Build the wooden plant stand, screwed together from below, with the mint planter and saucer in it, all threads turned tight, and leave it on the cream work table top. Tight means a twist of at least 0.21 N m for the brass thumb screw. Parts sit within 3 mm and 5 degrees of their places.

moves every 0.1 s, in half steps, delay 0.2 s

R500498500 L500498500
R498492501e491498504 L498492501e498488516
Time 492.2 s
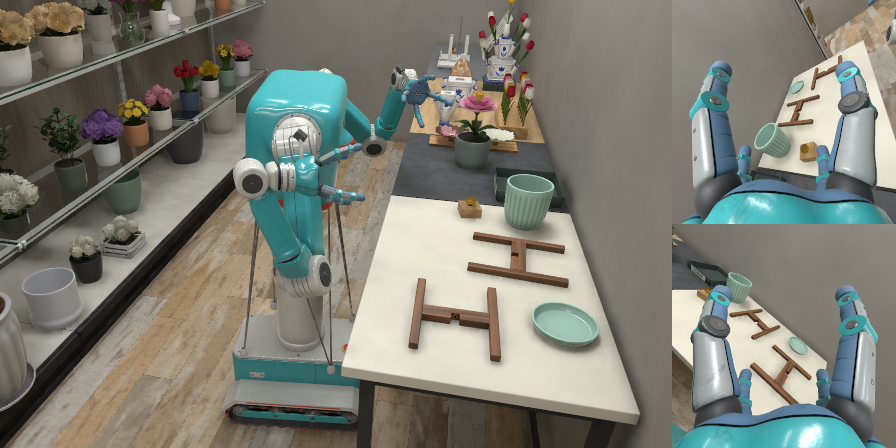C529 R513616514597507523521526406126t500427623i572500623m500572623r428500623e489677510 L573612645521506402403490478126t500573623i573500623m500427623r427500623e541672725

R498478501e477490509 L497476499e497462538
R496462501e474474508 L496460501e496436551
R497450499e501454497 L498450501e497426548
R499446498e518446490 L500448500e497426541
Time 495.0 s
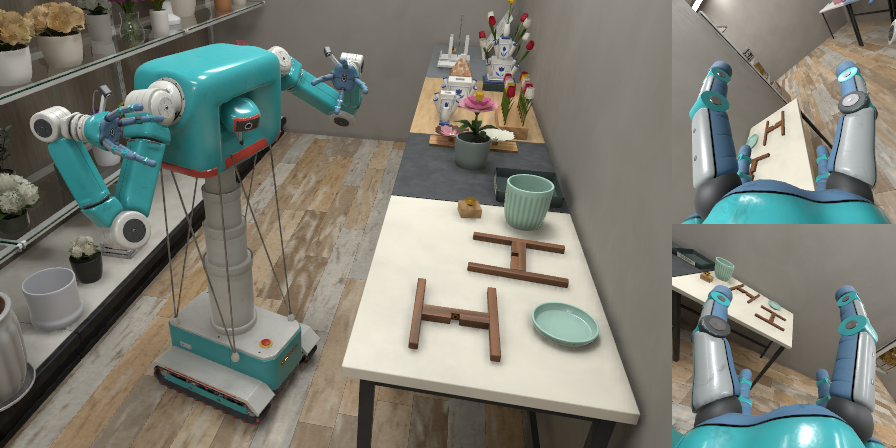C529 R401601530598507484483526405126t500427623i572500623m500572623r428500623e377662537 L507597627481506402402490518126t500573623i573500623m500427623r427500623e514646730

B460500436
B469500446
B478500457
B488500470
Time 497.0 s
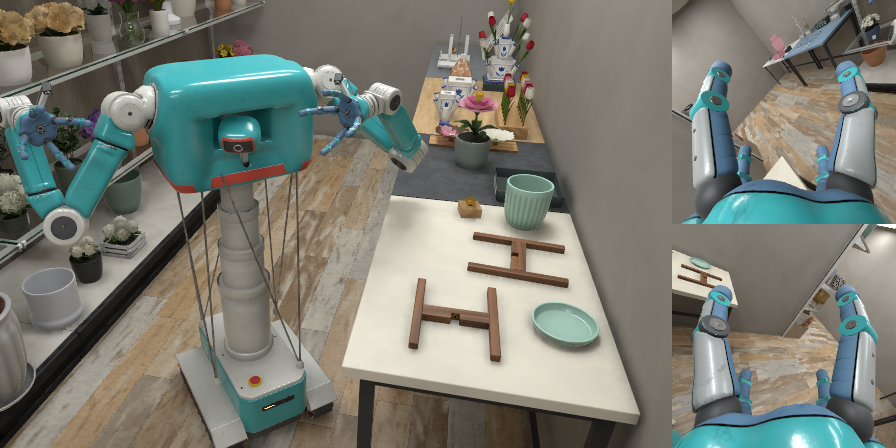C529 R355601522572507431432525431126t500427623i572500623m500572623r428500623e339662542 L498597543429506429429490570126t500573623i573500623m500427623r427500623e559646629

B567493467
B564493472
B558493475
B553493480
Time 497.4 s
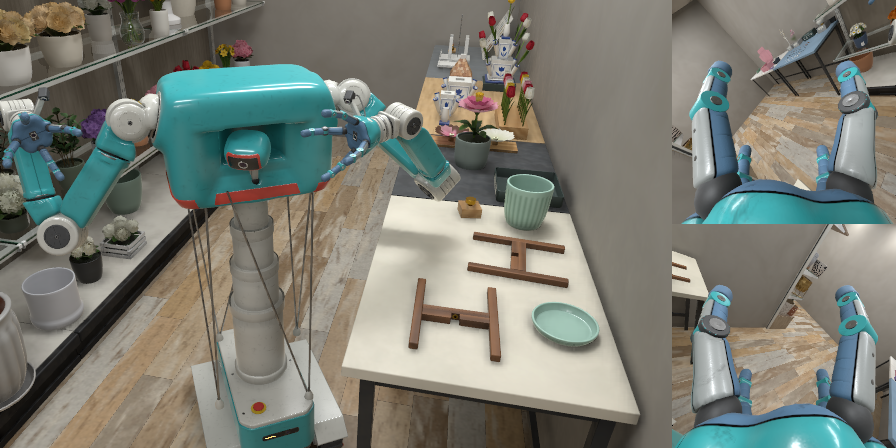C529 R354601510560507420422526444126t500427623i572500623m500572623r428500623e342662532 L499597506419506442442490581126t500573623i573500623m500427623r427500623e573646581

B547492486
R501498497 B540492491
B532491497
R501498504 B523491503
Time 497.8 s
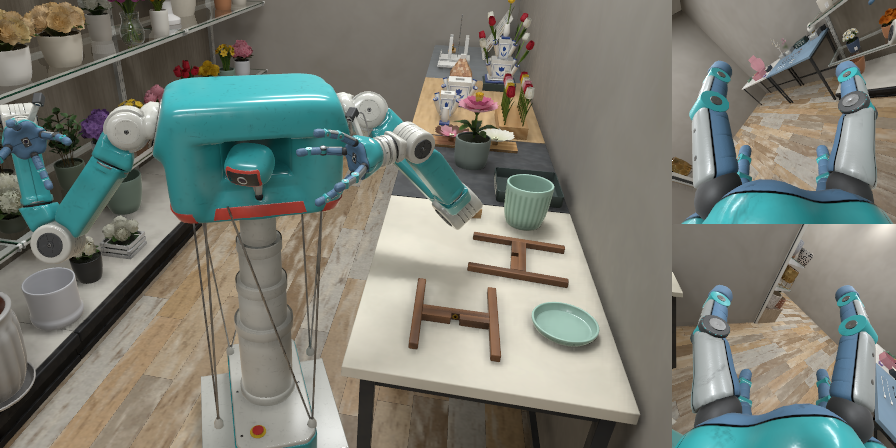C529 R352601500550507414415526453126t500427623i572500623m500572623r428500623e343662524 L496597479412507452452490587126t500573623i573500623m500427623r427500623e579646543

L500496507 B514490510
B506490515
B503490521
B505491526
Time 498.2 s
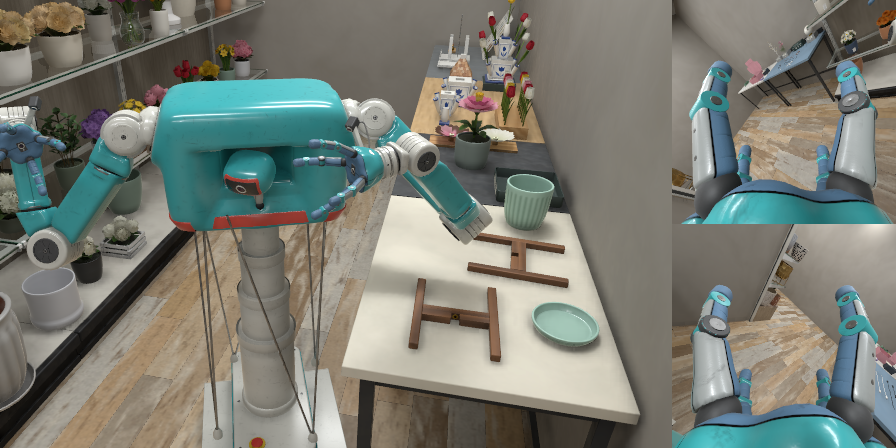C529 R353601494547507412414526456126t500427623i572500623m500572623r428500623e344663518 L495597469411507455455490589126t500573623i573500623m500427623r427500623e580646526

B509491539
B514492557
R501498497500498500500 L502498499 B519493574
R502498496 B522495589
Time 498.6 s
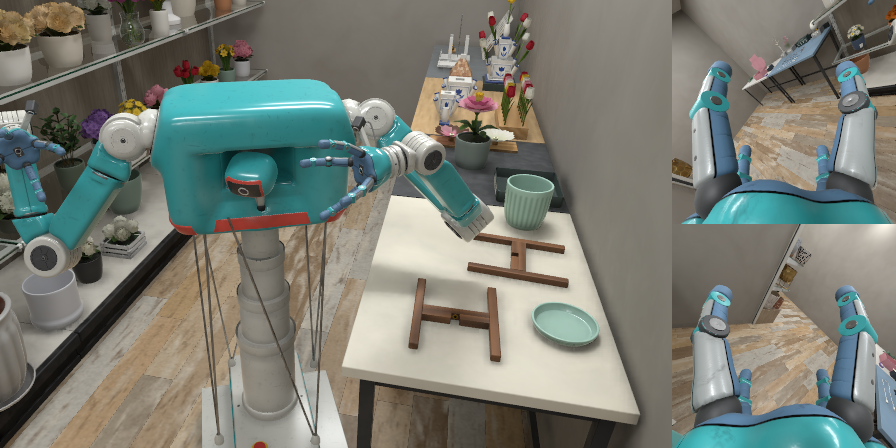C529 R356601485551507414416526452126t500427623i572500623m500572623r428500623e346663510 L500597467413507451450490586126t500573623i573500623m500427623r427500623e582646527

L503498501 B525497600
L502498503500498500500 B526499603
B527501599
B526503592
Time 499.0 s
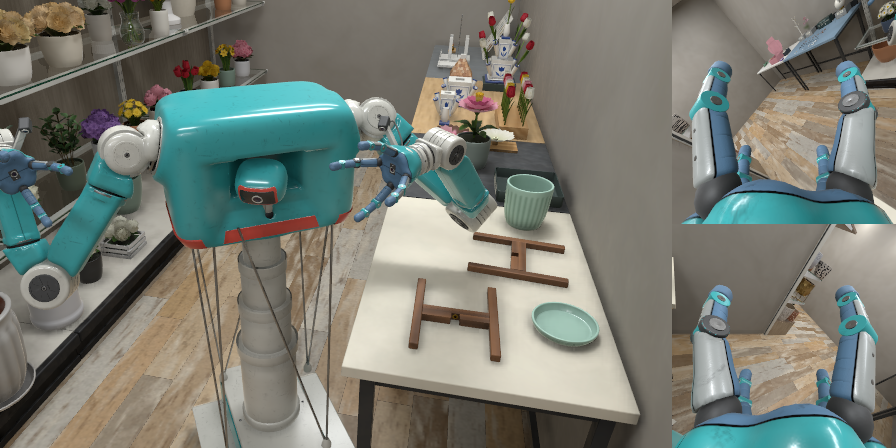C529 R370601461565507424425526439126t500427623i572500623m500572623r428500623e357663482 L515597466422507438438490577126t500573623i573500623m500427623r427500623e587646539

B524506579
R499498503 B521507563
L498498501 B518509541
R497498502 L499498498500502500500 B513511520
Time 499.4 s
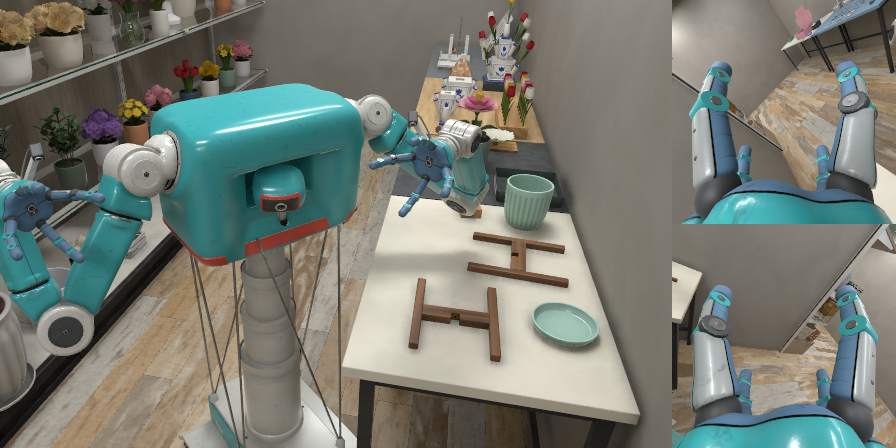C529 R397601431581507442443526422126t500427623i572500623m500572623r428500623e379663448 L536597472440507420420490559126t500573623i573500623m500427623r427500623e587646561

B507512503
R497496502500502500500 L496496501
hold
hold
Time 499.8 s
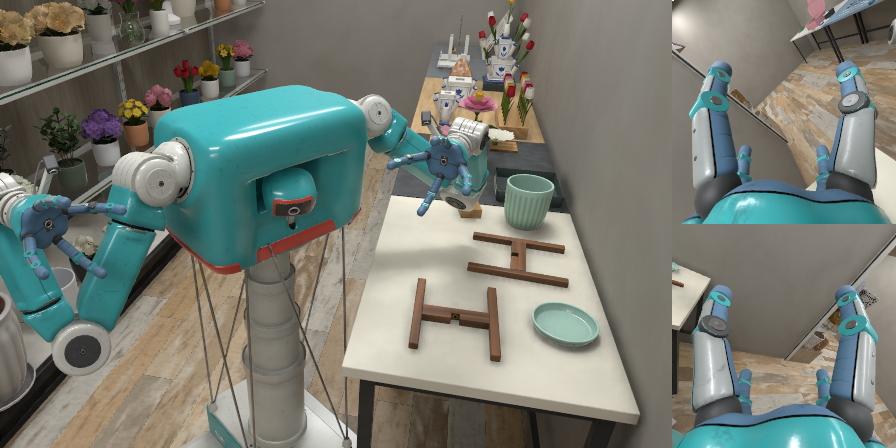C529 R410601420586507450450526417126t500427623i572500623m500572623r428500623e391663436 L545597473447507415415490552126t500573623i573500623m500427623r427500623e587646567

hold
hold
hold
hold
